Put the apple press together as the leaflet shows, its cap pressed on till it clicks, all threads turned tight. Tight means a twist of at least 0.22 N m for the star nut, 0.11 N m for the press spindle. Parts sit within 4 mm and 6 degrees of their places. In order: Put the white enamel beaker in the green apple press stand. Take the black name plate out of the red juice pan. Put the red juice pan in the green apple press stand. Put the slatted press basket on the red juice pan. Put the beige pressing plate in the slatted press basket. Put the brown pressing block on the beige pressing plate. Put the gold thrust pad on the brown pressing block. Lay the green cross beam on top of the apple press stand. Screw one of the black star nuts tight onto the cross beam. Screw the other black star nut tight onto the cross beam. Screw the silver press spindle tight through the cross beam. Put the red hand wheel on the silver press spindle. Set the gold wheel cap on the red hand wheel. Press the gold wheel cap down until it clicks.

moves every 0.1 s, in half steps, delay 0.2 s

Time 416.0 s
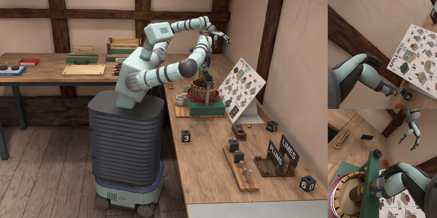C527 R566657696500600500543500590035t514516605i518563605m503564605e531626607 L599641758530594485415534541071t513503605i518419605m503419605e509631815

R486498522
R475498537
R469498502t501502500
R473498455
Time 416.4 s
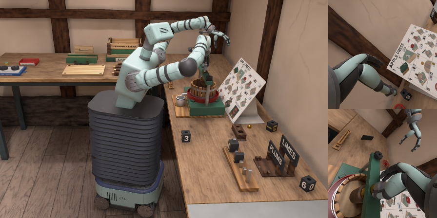C527 R564657699500600500543500590038t512512605i518563605m503564605e532626608 L599641758531594485415534541071t513503605i518419605m503419605e509631815

R514500441
R557500457
R562502501m499491499
R539502539i498492500m500494499
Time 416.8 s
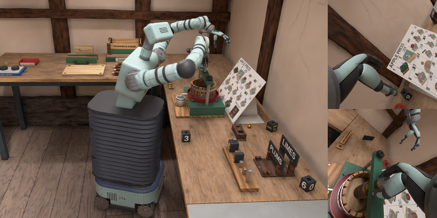C527 R564657692501600500542499591042t513515605i519568606m504571606e530626603 L598640759531594485415534541071t513503605i518419605m503419605e509631815

R482500551i499497500m500498500
R436496540i500499500
R428494499i500501500m500501500e484484478
R451494461t514509501i500501500e477494453
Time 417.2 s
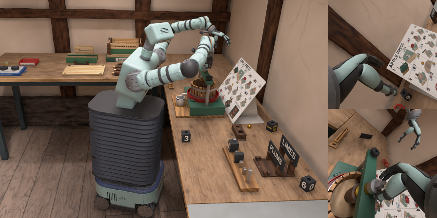C527 R568658698500600499543500590040t502511604i518563605m503563605e533628610 L600641758530594485415534541071t513503605i518419605m503419605e509631815

R511496448t507506500
R559500457t502501500
R567502497m499492499
R544502535t499499500i498494500m499494499
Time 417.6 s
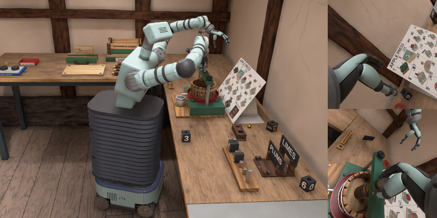C527 R566657692501600500542500591040t514516605i519569606m504568606e530628603 L598640759531594484415535541071t513503605i518419605m503419605e509631815

R483498550500500500500m500498500
R437494541i500499500
R454492505m500501500
R486492475t514506502
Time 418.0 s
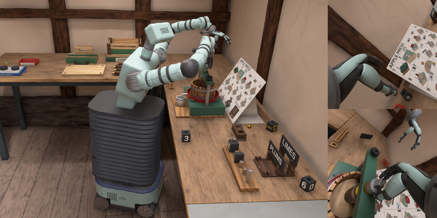C527 R569658698500600499542500591038t502512604i518563606m503563605e533627610 L600641758530594485415534541071t513503605i518419605m503419605e509631815

R498494476t516508501
R503498490
Rt502501500
R502500497t498499500
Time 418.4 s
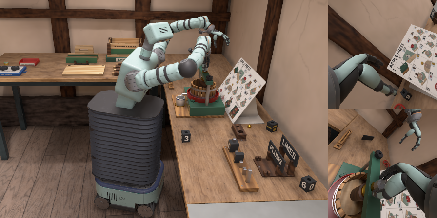C527 R565657696500600500542500591035t514516605i518563605m503564605e532627607 L598640759531594485415534541071t513503605i518419605m503419605e508631815

Rt497499500
Rt497499500
Rt499500500
R497496498
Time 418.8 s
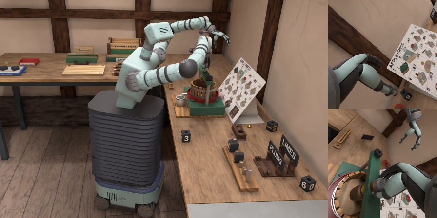C527 R566658696500600500542500591035t513515605i518563605m503564605e532627607 L599641758530594485415534541071t513503605i518419605m503419605e509631815

R497496498
hold
hold
R497494498t500503500i500497500m500497500
R497492498t500505500i500494500m500495500
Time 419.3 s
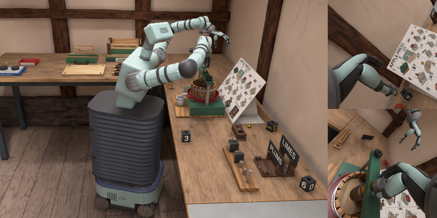C527 R566658696500600500542500591035t512515605i518563605m503564605e532627607 L599641758530594485415534541071t513503605i518419605m503419605e509631815

Rt500505500m500495500
R498494499500502500500t500502500i500494500m500495500
R498496499500516500500t500499500i500499500m500495500
R498496499501530498500m500495500
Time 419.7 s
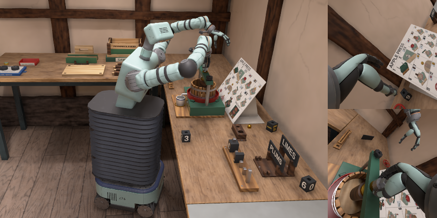C527 R566657695500600500542500591028t513518605i518559606m503559605e531627607 L599641758531594485415534541071t513503605i518419605m503419605e509631815

R497496498501536498500t501507499i500495499m500499500
R497496498500536500500t502519495i499488496m500496498
R497496498500536500500t502524493i499484495m500494497e483464512
R498496499500536500500m500493497
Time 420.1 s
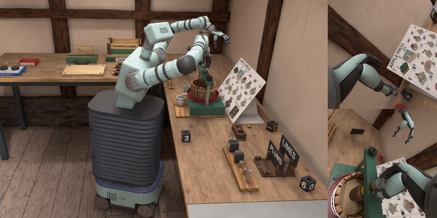C527 R566657695500600500564500577026t512519605i518557605m503557606e528620607 L599641759531594485415534541071t513503605i518419605m503419605e509631815

R498496499498536499500t505524492i499484495m500492497
R500496497498534499500t507527491i499482494m501491497
R500496497501522498500t509530489i499481493m501490496
R498496496t510530489
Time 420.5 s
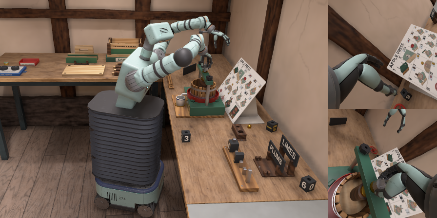C527 R566657696500600500580500559024t508520604i518555605m503557605e525614610 L599641759531594485415534541071t513503605i518419605m503419605e509632815

Rm500490496
Rt511530489
Rt509523493i498486495m500492497
Rt503508499i499495499m500497499
R497494498t500499500i500501500m500501500
R497492498t500499500i500501500m500501500
Rt500499500i500502500m500502500
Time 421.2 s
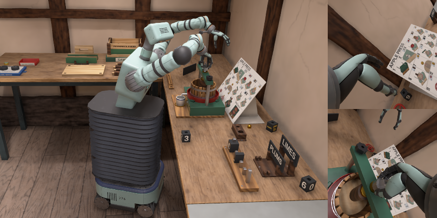C527 R566657696501600500584499554025t508519604i520556605m504557605e524612611 L599641759531594485415534541071t513503605i518419605m503419605e509632815

Rt500498500i500502500m500502500
Rt501495500i500506500m500505500
Rt503491500i499511500m500510500
Rt504492500i498510500
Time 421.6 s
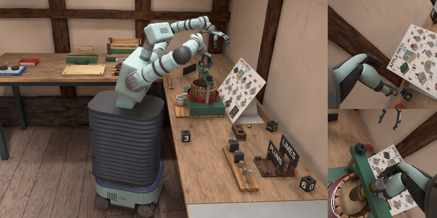C527 R566656695501600500584499554030t508517604i520559606m504560606e524612611 L599641758531594485415534541071t513503605i518419605m503419605e509631815

Rt503496500
Rt502499500m499502500
Rt501504500i499499500m499498500
R498498499t501507500i499495500m500495500
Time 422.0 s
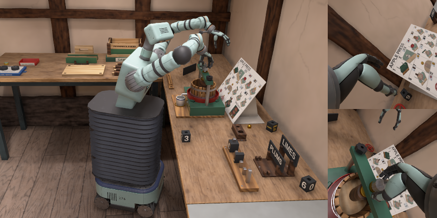C527 R566656695501600500584499554047t511509604i519569606m504569606e524612611 L599641758531594485415534541071t513503605i518419605m503419605e509631815

R498500499t501506500m500495500
Rt500505500i500495500m500494500
Rt500504500i500494500m500494500
R497498498500510500500t500504500i500494500m500494500
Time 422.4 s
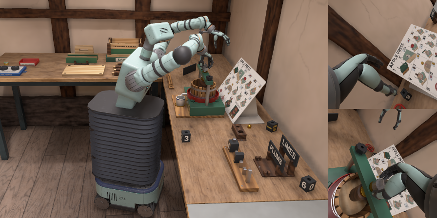C527 R566657696501600500584500554037t513515605i517565606m504564606e524612611 L599641758531594485415534541071t513503605i518419605m503419605e509631815

R497498498500526500500t500504500i500494500m500494500
R498496499500534500500t500499500i500493500m500494500
R498496499500536500500i500498500m500497500
R497496498500536500500t501509498i500494498m500497498
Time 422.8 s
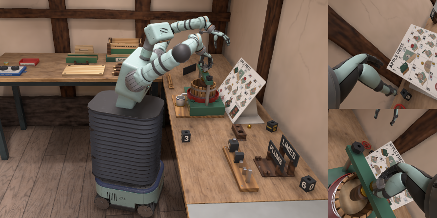C527 R566657695500600500592500540028t512517605i518558606m503557606e522608615 L599641758531594485415534541071t513503605i518419605m503419605e509631815

R497496498500536500500t502521495i500487496m500494497
R497496498500536500500t503530490i499481493m500490496
R498496496498536499500t504529490m500490496
R498496496498526499500t505529490i498481493m501488496
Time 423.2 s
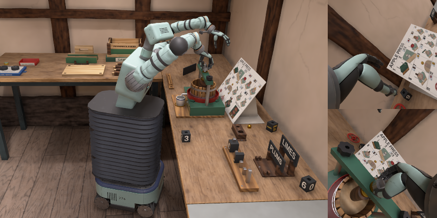C527 R566657696499600500599501513024t511519604i519555605m503557605e519602622 L599641759531594485415534541071t513503605i518419605m503419605e509632815

Rt507529490
Rt509529490
hold
Rt509527491i499484494m500489496
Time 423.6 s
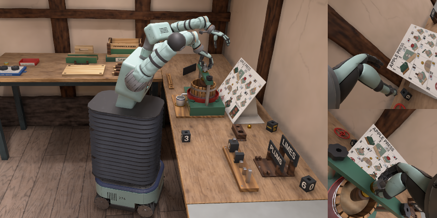C527 R566657696500600500600500502024t508519604i518555605m504557606e517600625 L599641759530594485415534541071t513503605i518419605m503419605e509632815

Rt504513497i499492498m500495498
R496494495t499500500i499500500m500501500
Rt500499500i499501500
R496494495t500498500i499501500m500501500
Rt500498500i500501500m500502500
R497494498t500497500i500503500m500504500
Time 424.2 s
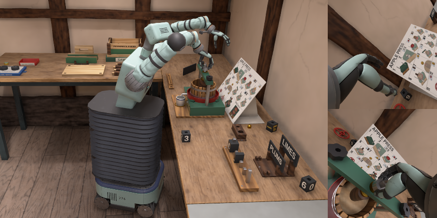C527 R566657696500600500600500502028t508517604i518557606m504558606e517600625 L599641759531594485415534541071t513503605i518419605m503419605e509632815

Rt502493500i500509499m500509500
Rt503492500i500513499m500510500
Rt503494500i500509499
Rt502497500i500504500m499503499
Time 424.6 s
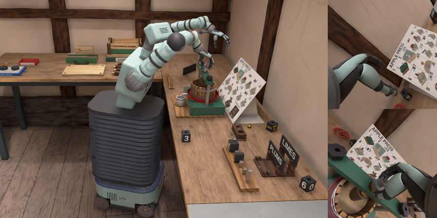C527 R566656695500600499600500502039t509513604i518563605m504565606e517599625 L599641758531594485415534541071t513503605i518419605m503419605e509632815

R498498499t502500500
hold
R498498499
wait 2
R497482498
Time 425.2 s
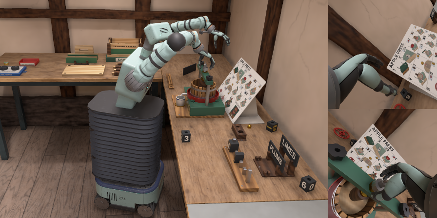C527 R566656695500600499600500502048t512509604i518570605m503569605e517600625 L599641758531594485415534541071t513503605i518419605m503419605e509632815

R496462499
R496446499e500498497
R498440499e502502497
R498446499e499498502
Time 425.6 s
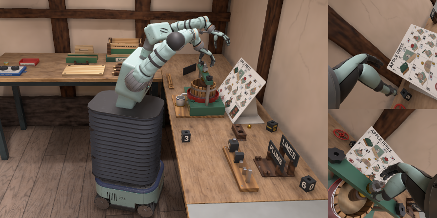C527 R566650696500600499600500502048t513509604i518570605m503569605e516599625 L599641759531594485415534541071t513503605i518419605m503419605e509631815

R497458498
R497476498
hold
hold
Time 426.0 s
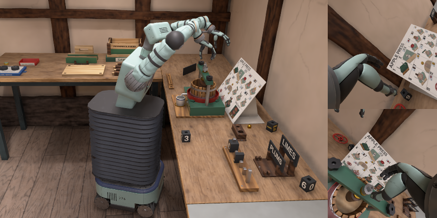C527 R566641695500600500600500502048t513509604i518570605m503569605e515598625 L599641759531594485415534541071t513503605i518419605m503419605e509631815

R497480490e505506494 L500502503t500498500i500502500m500503500
R494462478500500497500e504508481 L505508506502500501500t500496500i500504500m500505500
R488462449502500494500e493506452 L517524518504498505500t500496500i500504500
R484472418500500493500 L530542530504498508500t500496500i500504500m500504500
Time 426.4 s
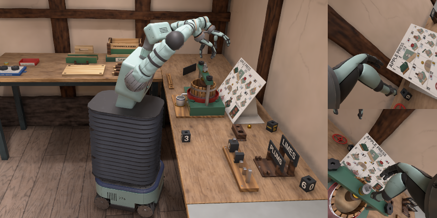C527 R566637693501600499600499502048t513509604i518570605m503569605e515598623 L600642759530594485415534541067t513501605i518421605m503421605e509632815

R481482401499500492500 L539554534506496509500t500499500i500501500m501500500
R482490397500498490500 L541556538506496509500t500494500i500504500m500502500
R482498397500498493500 L542558541504496511500t500499500i500502500
R480502396500498493500 L541556538504496511500t500496500i500503500m500502500
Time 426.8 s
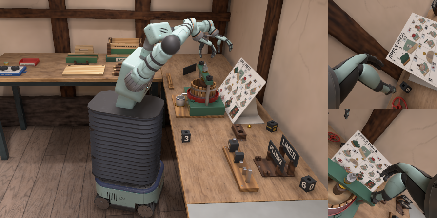C527 R563633674508600500600492503048t513509604i518570605m503569605e508600603 L608654767523597489412526540061t513497605i517424605m504424605e516638816

R480504396499498492500 L533546532507496508500t500501500i500499500
R479506394499500492500 L523534522505498506500i500499500
R478506396499500492500 L515522516502498504500t500501500
R480506396499498492500 L510514513503498502500
